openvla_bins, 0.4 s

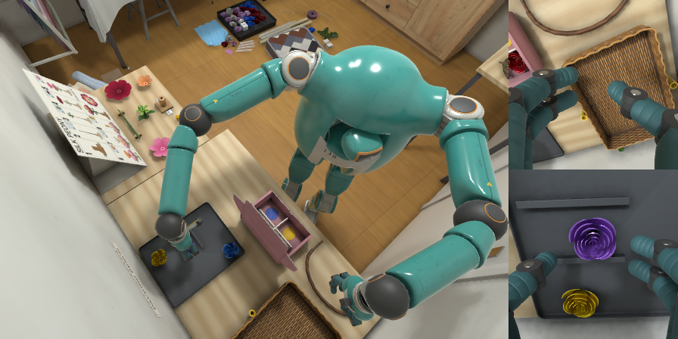R -232 244 957, -6 42 90, 63 72 -29, 63, tips 0 -41 145, 12 40 146, -12 39 146. L 219 322 721, -6 42 91, 25 88 -39, 26, tips 0 22 146, 12 -21 147, -12 -21 147. Base. Camera 1050, 7 -43 -90

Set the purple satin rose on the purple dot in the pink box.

125 140 155 128 128 128 125 128 130 128 128 127 128 128 127 128 128 128 128 128 128 128 53 128 128 128 128 128 128 128 128 128 128 128 128
